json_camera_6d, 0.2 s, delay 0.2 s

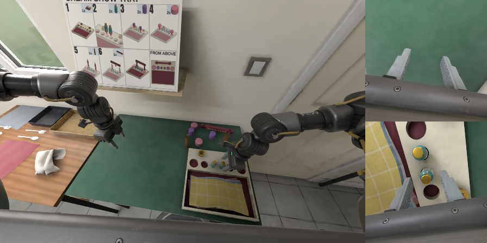R 207 209 602, -24 61 75, 15 -74 65, 51. L -302 91 575, 0 66 75, 15 -74 65, 55. Base. Head 3 49. Camera 1443, 0 -66 -75
{"right": {"position": [0.207, 0.209, 0.602], "rotation": [-0.959, -0.270, -0.089, 0.149, -0.744, 0.651], "gripper": 0.051}, "left": {"position": [-0.302, 0.091, 0.575], "rotation": [-0.988, -0.115, 0.099, 0.152, -0.741, 0.654], "gripper": 0.055}, "base": [0.000, 0.000, 0.000], "head": [0.050, 0.849]}

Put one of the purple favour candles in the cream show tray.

{"right": {"position": [0.205, 0.175, 0.581], "rotation": [-0.971, -0.233, -0.049, 0.144, -0.741, 0.656], "gripper": 0.051}, "left": {"position": [-0.303, 0.091, 0.575], "rotation": [-0.988, -0.115, 0.099, 0.152, -0.741, 0.654], "gripper": 0.055}, "base": [0.000, 0.000, 0.000], "head": [0.051, 0.848]}
